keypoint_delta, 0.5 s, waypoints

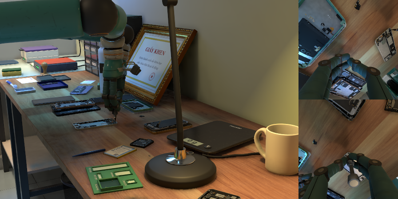R -111 329 1226, 0 100 0, -35 0 -94, 3, tips 0 -10 145, 12 9 146, -12 13 145. L -137 353 1381, -20 95 -23, -34 -29 -90, 0, tips 0 6 145, 12 -4 146, -12 -3 146. Base. Camera 391, -1 25 97, 100 2 0

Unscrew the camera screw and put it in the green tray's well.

R500503499498499496501499505t500515493i500494498m500482493 L500500500t500498499i500502499m500502500 B500500500
